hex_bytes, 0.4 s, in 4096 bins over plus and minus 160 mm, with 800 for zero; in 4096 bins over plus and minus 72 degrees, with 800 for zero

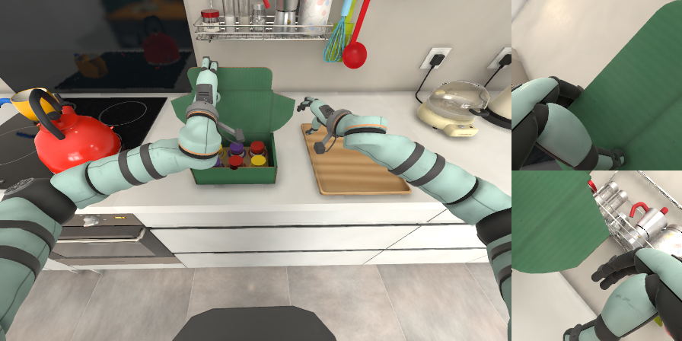R 147 327 481, -22 79 57, -29 -61 73, 60, tips 13 3 105, 18 75 106, 3 76 105. L -100 210 475, -2 30 95, 1 95 -30, 45, tips 13 -11 104, 18 -69 105, 4 -67 105. Base. Head -2 42. Camera 1364, 0 76 65, 100 0 0

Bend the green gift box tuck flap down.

8037FD7F98008008004238008008008008008008008008008029A575C8AB7FC7FF7B18008008008028207FE800800800800800800800800
